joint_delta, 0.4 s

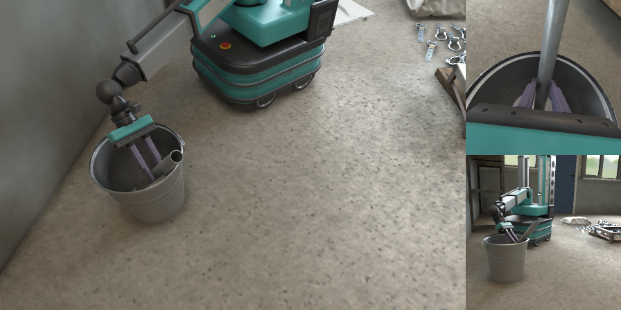R joints -21 80 216 43 -71 85, 714 441 215, -5 67 -74, 97 21 13, 33. Torso joints 16. Camera 797 1017 927, -34 -54 -77, -83 56 -3

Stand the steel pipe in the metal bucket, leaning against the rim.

R501499499501501498490
